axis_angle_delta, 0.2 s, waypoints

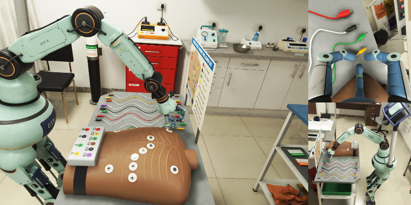R 696 -3 41, 49 4 -87, 51 -82 25, 25, tips 0 -20 133, 18 10 133, -18 10 132. Base. Camera 538 -828 631, 5 86 -50, 100 -2 6

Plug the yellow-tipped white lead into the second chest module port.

position: 0.2 -0.1 -0.1; rotation: 0.00 0.00 -1.00 0.5; gripper: 2.5; thumb: 0.0 0.0 0.0; index: 0.0 0.0 0.0; middle: 0.0 0.0 0.0
base: 0.0 0.1 0.0
